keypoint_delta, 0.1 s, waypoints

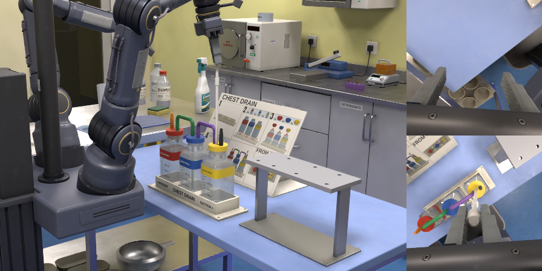R 42 223 1664, 20 98 3, 15 0 -99, 17. L -268 392 2038, 0 100 -1, -12 -1 -99, 74. Base. Camera 1534, 0 26 97, 100 -1 0

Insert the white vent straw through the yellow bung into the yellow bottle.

R498514499501500495499500505 L502500500 B500500500
